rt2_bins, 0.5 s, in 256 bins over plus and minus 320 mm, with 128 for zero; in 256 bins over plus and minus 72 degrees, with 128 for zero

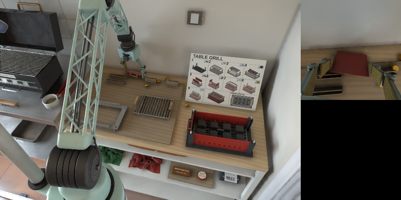R 893 257 36, 14 -1 -99, -4 -100 0, 132. Base. Camera -176 -402 1054, 61 32 -72, 41 -91 -5

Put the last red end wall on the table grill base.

0 113 135 144 131 129 156 76 128 128 128
